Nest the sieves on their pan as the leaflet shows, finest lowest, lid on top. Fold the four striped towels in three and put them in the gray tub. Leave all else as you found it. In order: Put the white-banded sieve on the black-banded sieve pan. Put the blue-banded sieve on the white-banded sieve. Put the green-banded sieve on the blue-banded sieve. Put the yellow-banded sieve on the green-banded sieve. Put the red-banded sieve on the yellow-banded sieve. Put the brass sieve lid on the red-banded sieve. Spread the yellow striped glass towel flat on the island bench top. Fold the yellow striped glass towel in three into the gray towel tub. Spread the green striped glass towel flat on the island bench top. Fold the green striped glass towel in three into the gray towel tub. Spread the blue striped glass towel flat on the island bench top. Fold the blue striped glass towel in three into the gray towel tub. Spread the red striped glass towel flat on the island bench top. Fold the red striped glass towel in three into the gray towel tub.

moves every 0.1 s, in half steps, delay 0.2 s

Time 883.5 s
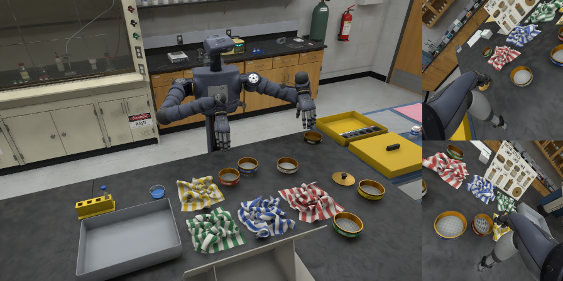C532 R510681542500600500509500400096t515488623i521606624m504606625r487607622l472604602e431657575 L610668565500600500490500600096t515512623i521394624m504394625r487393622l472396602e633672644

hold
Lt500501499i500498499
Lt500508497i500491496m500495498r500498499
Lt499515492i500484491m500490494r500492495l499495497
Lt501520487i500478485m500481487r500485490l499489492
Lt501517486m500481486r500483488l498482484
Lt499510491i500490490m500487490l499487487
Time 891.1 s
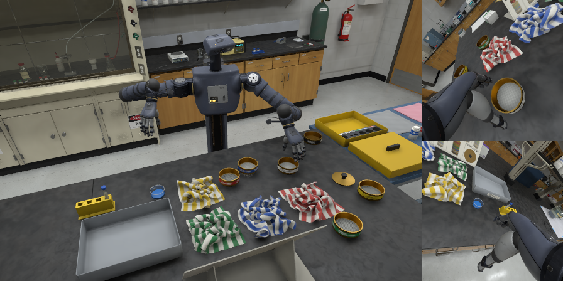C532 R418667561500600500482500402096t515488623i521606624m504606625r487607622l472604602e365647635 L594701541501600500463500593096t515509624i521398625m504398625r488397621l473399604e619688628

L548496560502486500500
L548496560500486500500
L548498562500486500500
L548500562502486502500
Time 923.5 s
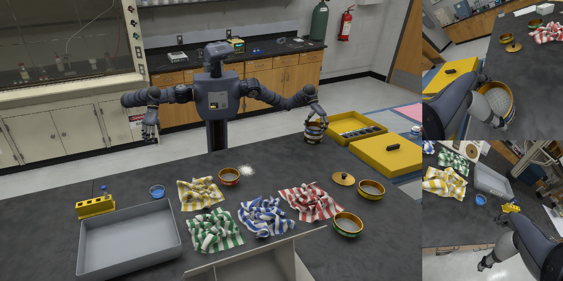C532 R418677561500600500482500402096t515488623i521606624m504606625r487607622l472604602e365658635 L642698602478595476434503575096t515514622i521396625m504398625r487401622l472403605e622704692

Lt500505497i500493497m500493498r500492499l501496498
Lt500510494i500485490m500485492r500488495l500490494
Li500483489l500487491
Lt499505497i500488492m500492495r500491495l500489492
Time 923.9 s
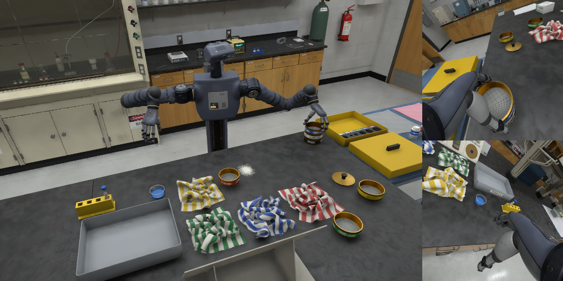C532 R418677561500600500482500402096t515488623i521606624m504606625r487607622l472604602e365658635 L642698602477595478434502575096t516518620i521393624m504392624r487395622l472399604e622703692

Li500498499r500492495
hold
Li500503502l499496497
Ll499496497
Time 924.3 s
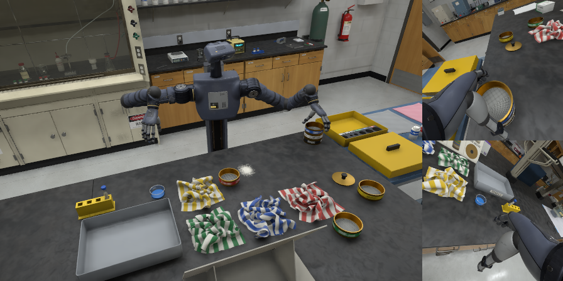C532 R418677561500600500482500402096t515488623i521606624m504606625r487607622l472604602e365658635 L642698602477595478434501575096t515525616i521379615m504381618r487383615l473388597e622703692

Li500501500
hold
hold
L500494500t500501499i500498499m500498499r500498499l500498498
L500484500
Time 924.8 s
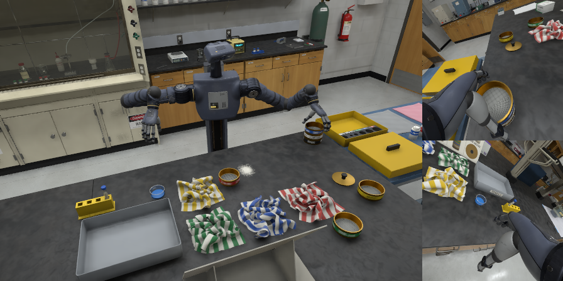C532 R418677561500600500482500402096t515488623i521606624m504606625r487607622l472604602e365658635 L642698602477595478434501575096t515525616i521382616m504381618r487381614l472384594e622703692

L500470500r500499499
L500460500
L500456500
L500456500
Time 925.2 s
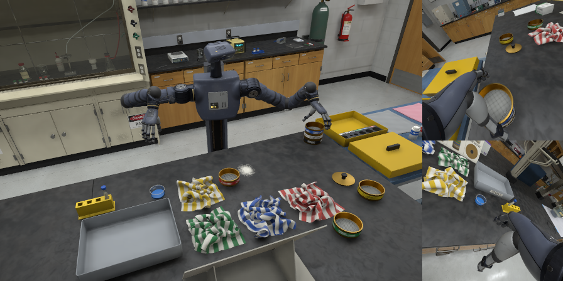C532 R418677561500600500482500402096t515488623i521606624m504606625r487607622l472604602e365658635 L642694602477595478434501575096t515526615i521380616m504380617r487379613l472384593e624701691

L500466500
L500480500
L500490500
hold
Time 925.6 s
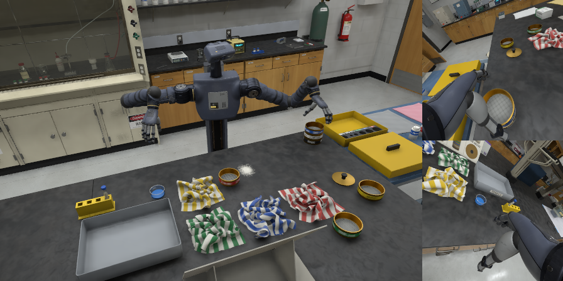C532 R418677561500600500482500402096t515488623i521606624m504606625r487607622l472604602e365658635 L642685602477595478434501575096t515526615i521380616m504379617r487379613l472384593e628697688

hold
hold
B504500500
B517500500
B531500500
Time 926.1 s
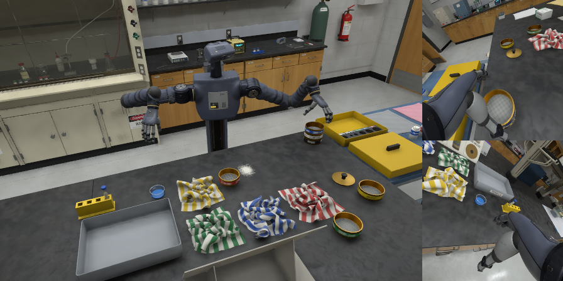C532 R418677561500600500482500402096t515488623i521606624m504606625r487607622l472604602e365658635 L642685602477595478434501575096t515526615i521380616m504379617r487379613l472384593e628696687

B538500500
B534500500
B521500500
L499496512 B507500495
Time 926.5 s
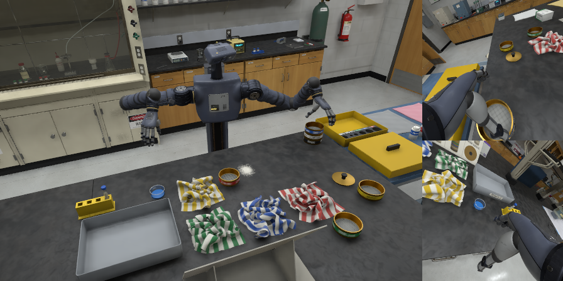C532 R419677549500600500482500402096t515488623i521606624m504606625r487607622l472604602e367658624 L643685590477595478434502575096t515526615i521380616m504379617r487379613l472384593e629696676

B500500484
B499500474
R498502496 L498500494 B499500474
L499502492 B500500486
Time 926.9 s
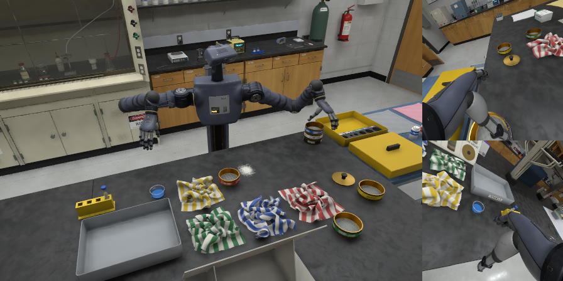C532 R417677546500600500480500402096t515488623i521606624m504606625r487607622l472604602e366658621 L642685583476595478436501577096t515526615i521380616m504379617r487379613l472384593e630696668

hold
B500500500
B500500497
B500500494
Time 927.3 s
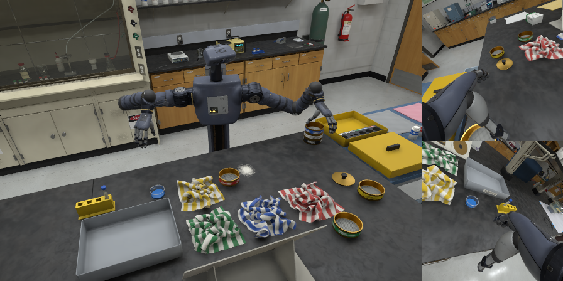C532 R411677550500600500475500403096t515488623i521606624m504606625r487607622l472604602e364658628 L638685575475595480440501580096t515526615i521380616m504379617r487379613l472384593e630696662

B500500492
B500500491
B500500490
B500500488
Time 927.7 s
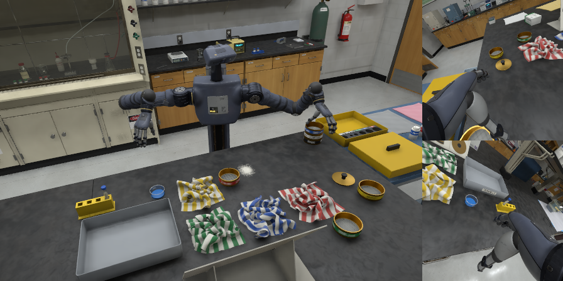C532 R410677551500600500474500404096t515488623i521606624m504606625r487607622l472604602e364658630 L637685573475595480441501581096t515526615i521380616m504379617r487379613l472384593e630696660

B500500487
B500500486
B500500485
B500500484
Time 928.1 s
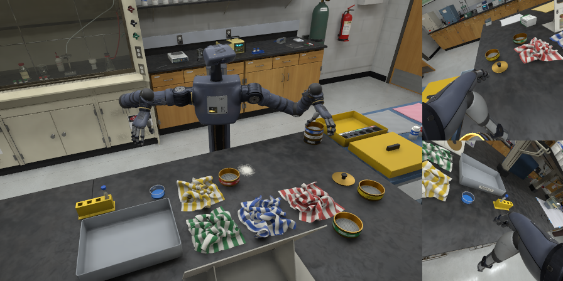C532 R406677555500600500470500405096t515488623i521606624m504606625r487607622l472604602e363658635 L634685569474595481444501583096t515526615i521380616m504379617r487379613l472384593e630696655

B500500484
B500500484
B500500483
B500500482
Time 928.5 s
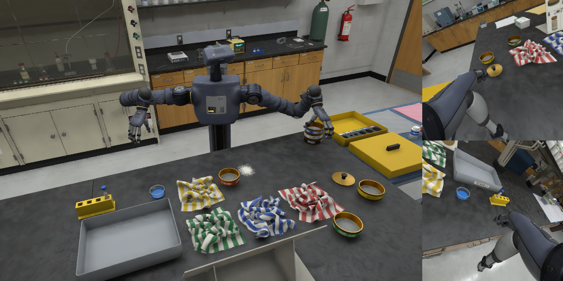C532 R401677559500600500466500406096t515488623i521606624m504606625r487607622l472604602e362658641 L629685562473595482448501585096t515526615i521380616m504379617r487379613l472384593e629696649

B500500482
B500500483
B500500484
B500500484
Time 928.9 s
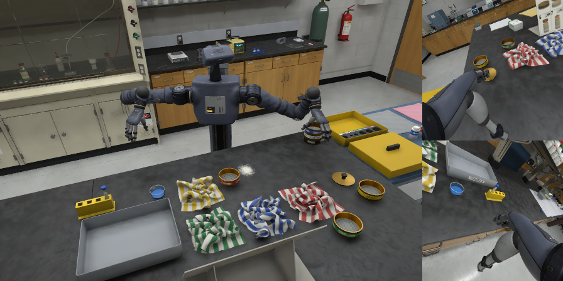C532 R396677564500600500461500408096t515488623i521606624m504606625r487607622l472604602e361658649 L624685556473595483452501588096t515526615i521380616m504379617r487379613l472384593e629696642

B500500484
B500500485
B500500487
B500500488
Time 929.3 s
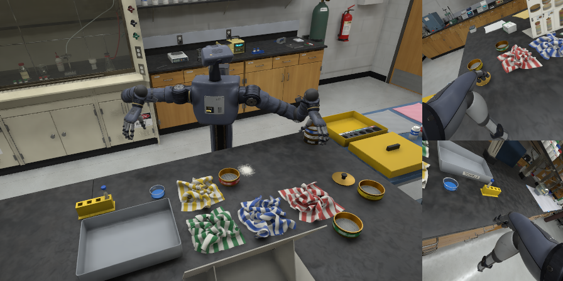C532 R391677570500600500457500410096t515488623i521606624m504606625r487607622l472604602e360658656 L618685550472595485456501590096t515526615i521380616m504379617r487379613l472384593e627696636

B500500488
B500500489
B500500491
B500500493
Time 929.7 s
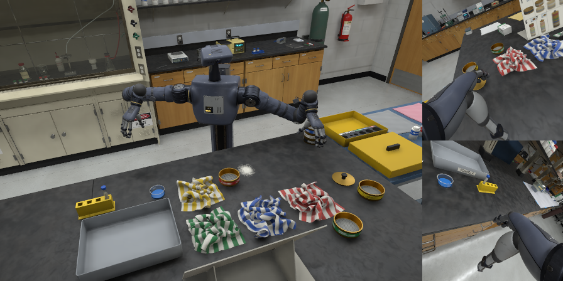C532 R387677575500600500453500412096t515488623i521606624m504606625r487607622l472604602e360658662 L613685545471595486460501592096t515526615i521380616m504379617r487379613l472384593e626696631

B500500495
B500500496
hold
hold
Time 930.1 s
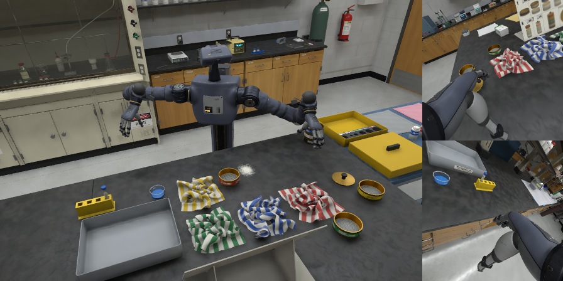C532 R385677577500600500451500413096t515488623i521606624m504606625r487607622l472604602e360658665 L610685543471595487462501593096t515526615i521380616m504379617r487379613l472384593e626696628

B500500500
B500500499
B500500498
B500500498
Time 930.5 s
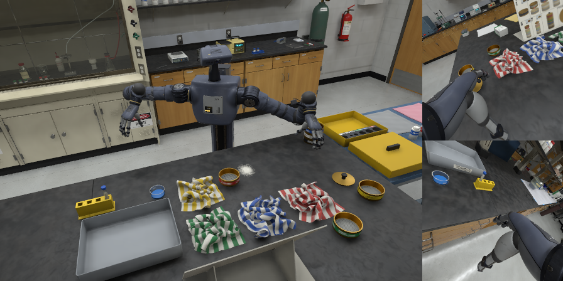C532 R385677578500600500450500413096t515488623i521606624m504606625r487607622l472604602e360658666 L610685542471595487463501593096t515526615i521380616m504379617r487379613l472384593e625696628

B500500497
B500500497
B500500496
B500500495
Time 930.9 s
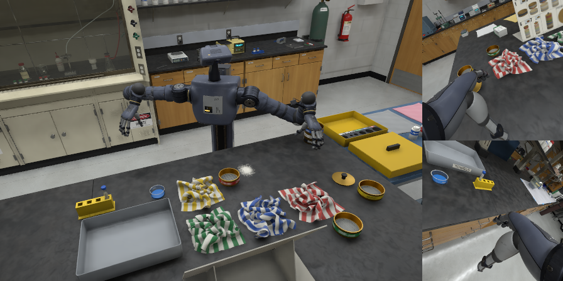C532 R384677579500600500449500414096t515488623i521606624m504606625r487607622l472604602e360658666 L609685541471595487464501593096t515526615i521380616m504379617r487379613l472384593e625696627

B500500495
R500500500 B500500495
B500500494
B500500493
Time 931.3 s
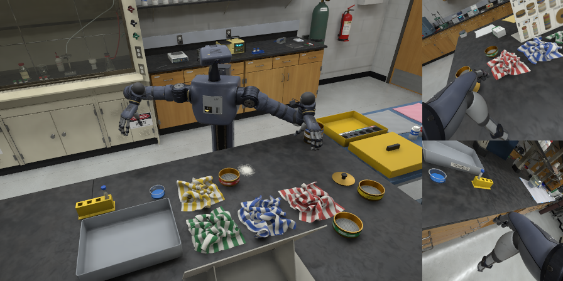C532 R383677580500600500448500414096t515488623i521606624m504606625r487607622l472604602e360658668 L607685540470595487465501594096t515526615i521380616m504379617r487379613l472384593e625696625

B500500493
B500500493
B500500493
B500500492
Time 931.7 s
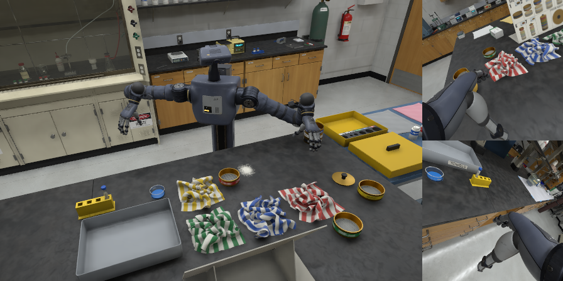C532 R382677583500600500447500415096t515488623i521606624m504606625r487607622l472604602e360658671 L605685538470595488467501594096t515526615i521380616m504379617r487379613l472384593e624696623

B500500492
B500500492
B500500492
B500500491
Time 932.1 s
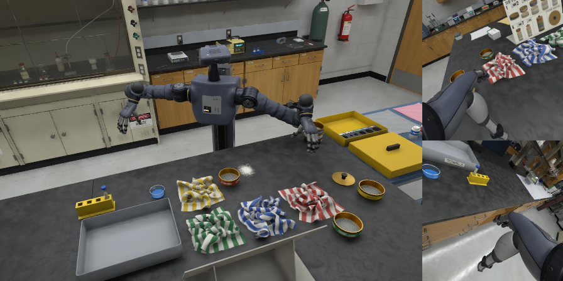C532 R380677586500600500445500417096t515488623i521606624m504606625r487607622l472604602e361658674 L602685535470595489469501595096t515526615i521380616m504379617r487379613l472384593e623696620

B500500491
B500500491
B500500491
B500500491
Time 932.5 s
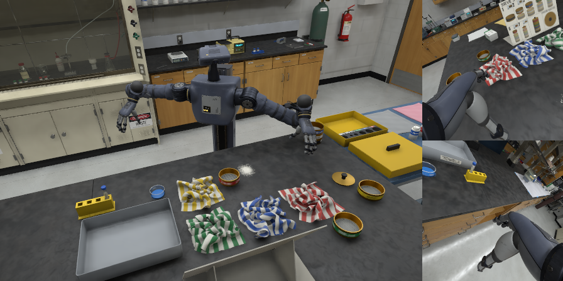C532 R378677589500600500442500418096t515488623i521606624m504606625r487607622l472604602e361658678 L598685533470595490472501596096t515526615i521380616m504379617r487379613l472384593e622696617

B500500492
B500500492
B500500491
B500500491
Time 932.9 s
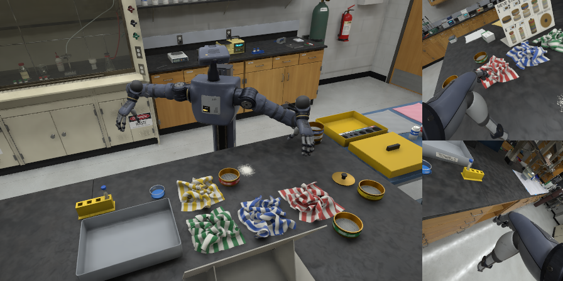C532 R376677592500600500440500420096t515488623i521606624m504606625r487607622l472604602e361658682 L595685530469595490474501597096t515526615i521380616m504379617r487379613l472384593e621696613

B500500492
B500500492
B500500492
B500500493
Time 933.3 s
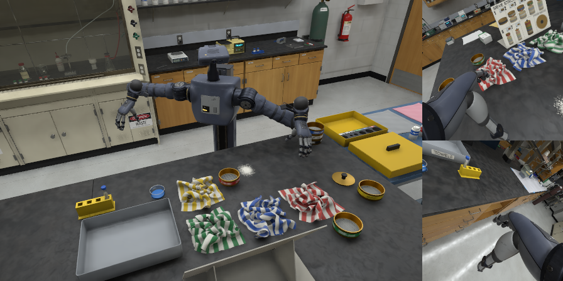C532 R374677596500600500438500421096t515488623i521606624m504606625r487607622l472604602e362658685 L591685528469595491477501597096t515526615i521380616m504379617r487379613l472384593e619696610

B500500493
B500500493
B500500494
B500500495
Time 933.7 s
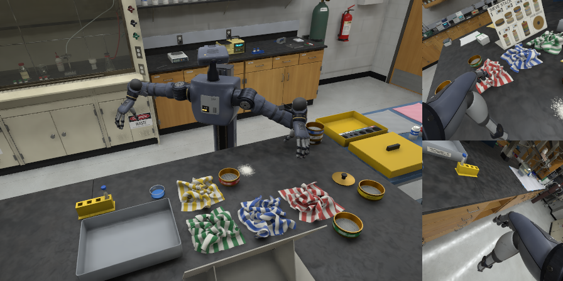C532 R373677599500600500436500423096t515488623i521606624m504606625r487607622l472604602e363658689 L588685526469595492479501598096t515526615i521380616m504379617r487379613l472384593e618696608

B500500495
B500500495
B500500496
B500500496
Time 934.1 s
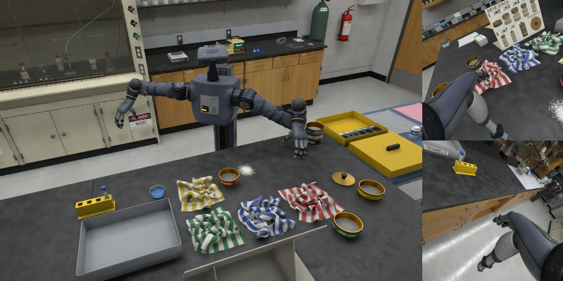C532 R372677600500600500435500424096t515488623i521606624m504606625r487607622l472604602e363658691 L586685524469595492480501598096t515526615i521380616m504379617r487379613l472384593e617696606

B500500497
B500500497
hold
B500500499
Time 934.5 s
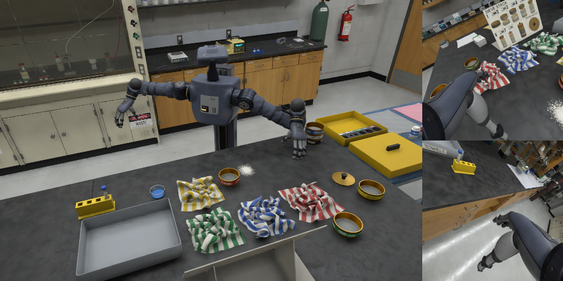C532 R371677602500600500434500425096t515488623i521606624m504606625r487607622l472604602e363658693 L585685523469595493482501598096t515526615i521380616m504379617r487379613l472384593e616696604

hold
B500500497
B500500487
B500500471
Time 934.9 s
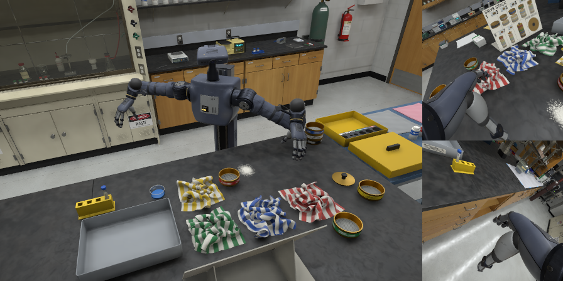C532 R371677603500600500434500425096t515488623i521606624m504606625r487607622l472604602e363658693 L584685523469595493482501598096t515526615i521380616m504379617r487379613l472384593e616696604

R498500502 B500500454
L496498500 B500500443
R498500504500500500500 B500500438
B500500439
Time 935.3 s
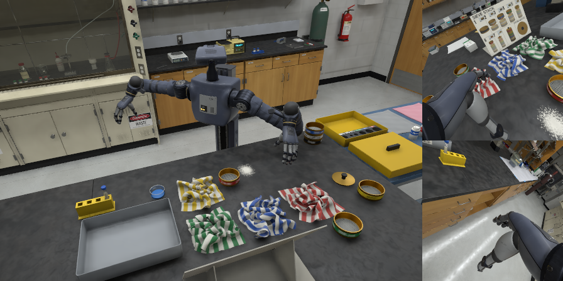C532 R365677617500600500426500432096t515488623i521606624m504606625r487607622l472604602e366658704 L569685515468595496492501600096t515526615i521380616m504379617r487379613l472384593e611696594

L500500500 B500500446
B500500459
L502500500 B500500476
R500500498
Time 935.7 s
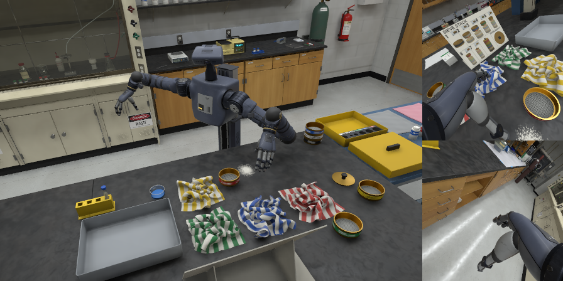C532 R359677642500600500416500446096t515488623i521606624m504606625r487607622l472604602e377658729 L542685505468595502510501599096t515526615i521380616m504379617r487379613l472384593e597696575

R502500496 L504502500
L504502500
hold
hold
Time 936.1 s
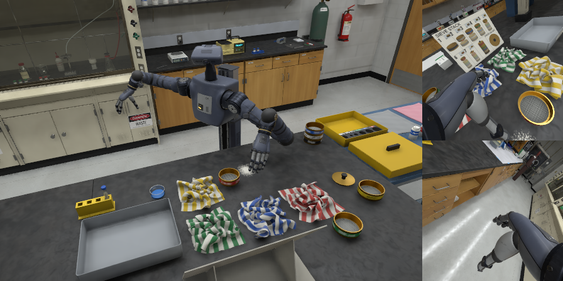C532 R359677645500600500414500448096t515488623i521606624m504606625r487607622l472604602e379658734 L538685504468595503513501599096t515526615i521380616m504379617r487379613l472384593e593696572

hold
hold
L508500495500496500500
L521502488500490502500
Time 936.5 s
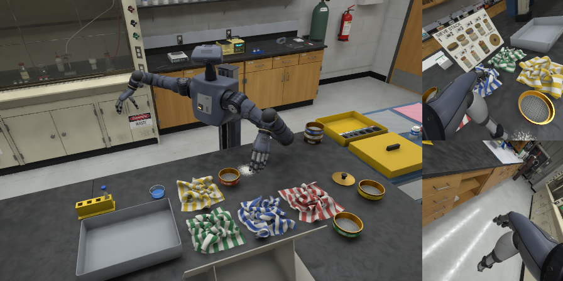C532 R359677645500600500414500448096t515488623i521606624m504606625r487607622l472604602e379658733 L538685505468595503513501599096t515526615i521380616m504379617r487379613l472384593e593696572

L536502479498480504500
L550502470498474506500
L557504464498470506500
L559506464496468506500
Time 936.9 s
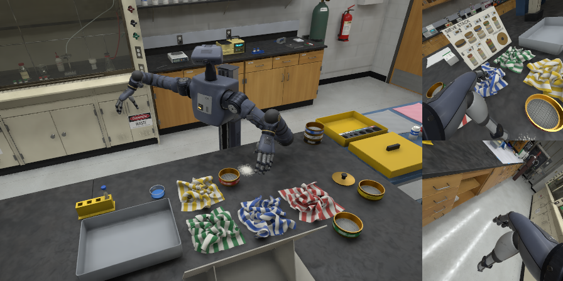C532 R359677645500600500414500448096t515488623i521606624m504606625r487607622l472604602e379658733 L544685501466594498501502600096t515526615i521380616m504379617r487379613l472384593e593697573

L561504464496468506500
L561504462496468506500
L559504462496466506500e504498504
L559504464498466506500
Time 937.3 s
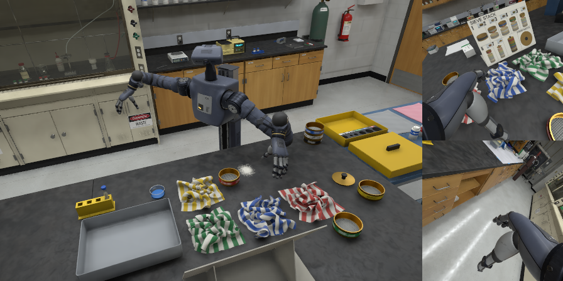C532 R359677645500600500414500448096t515488623i521606624m504606625r487607622l472604602e379658733 L557686492463592487477504597096t515526615i521380616m504379617r487379613l472384593e592700574

L559504464498468506500
L559504462496468506500
L559504462496468504500
L559504462496468504500
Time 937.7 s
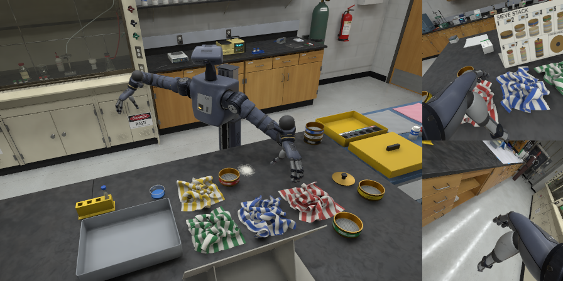C532 R359677645500600500414500448096t515488623i521606624m504606625r487607622l472604602e379658733 L570687483463590476454504589096t515526615i521380616m504379617r487379613l472384593e593699575

L557504464498466506500
L557504464498466506500
L559504462496468506500e503484488
L559504462496468506500
